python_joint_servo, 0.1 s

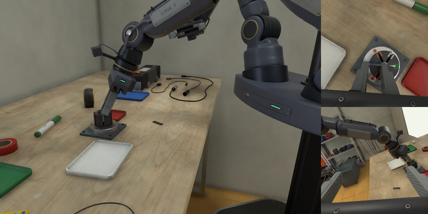R joints 76 14 15 121 56 90 47, 325 -309 281, 57 82 -7, 77 -56 -30, 110. L joints -30 72 -9 59 -30 37 -137, 661 -74 76, 44 -5 -90, -6 -100 2, 19. Torso joints 538. Camera 712 614 319, -28 -90 -33, -95 30 1
right.servo_j([1.335, 0.246, 0.263, 2.117, 0.980, 1.563, 0.813])
right.gripper.move(0.110)
left.servo_j([-0.527, 1.265, -0.159, 1.022, -0.521, 0.640, -2.392])
left.gripper.move(0.019)
torso.move(0.538)

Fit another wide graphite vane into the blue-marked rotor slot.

right.servo_j([1.335, 0.246, 0.263, 2.116, 0.980, 1.564, 0.813])
left.servo_j([-0.435, 1.333, -0.026, 0.802, -0.442, 0.906, -2.562])
left.gripper.move(0.017)
